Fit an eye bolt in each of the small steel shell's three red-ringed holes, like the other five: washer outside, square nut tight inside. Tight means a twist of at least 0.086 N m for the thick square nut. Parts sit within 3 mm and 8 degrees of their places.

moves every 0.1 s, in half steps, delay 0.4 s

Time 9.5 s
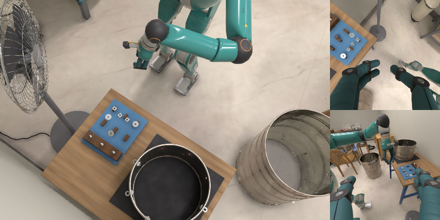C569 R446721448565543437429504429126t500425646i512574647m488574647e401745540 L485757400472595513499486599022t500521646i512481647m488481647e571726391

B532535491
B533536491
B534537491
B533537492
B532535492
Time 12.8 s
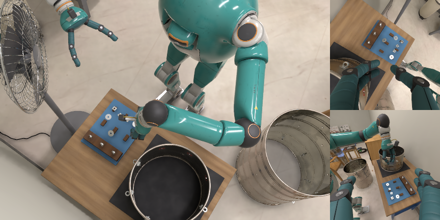C569 R452721387559543432423504436126t500425646i512574647m488574647e415745483 L485757335474595516508486599022t500520646i512481647m488481647e571726320

R504554454535526511500t500507500i500489500m500489500 L456560476493488485500
R505560450539528514500t500506500i500489500m500489500 L451568471492486483500
R505564450541528514500t500506500i500488500m500488500 L449572469490486481500
R505562450541528512500t500507500i500489498m500489498 L451570471490486483500
R504556454537526512500t500507499i500489493m500489493 L456562474491486485500
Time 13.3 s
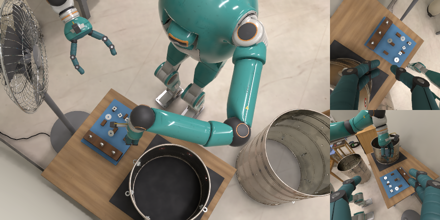C569 R452731380547560435415511448103t500439646i512559647m488559647e413740479 L479767331481597511501489599022t500520646i512481647m488481647e564728321

R504548460531522511500t500508499i500488487m500488487 L462550476493488487500
R503536470523516508500t500509498i500488486m500488486 L472538483495492491500
R504524480516510506500t500509494i500489490m500489490 L481526490495496493500
R503512488508506503500t500509491i500490495m500490495 L490514495
R502506496t500511488i500497499m500497499 L494504497
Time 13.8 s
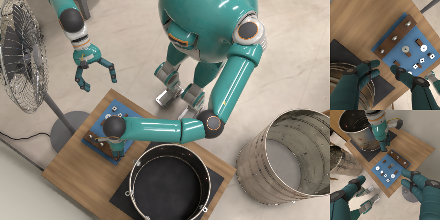C569 R453748367525585453404515475075t500449645i512541643m488541643e413731459 L466785324496600503487497599022t500520646i512481647m488481647e545732328

R500502498t500511489i500496500m500496500
Rt500509493
Rt500507497
Rt500500503 L500502500500498500500
Rt500501502i500494498m500494498
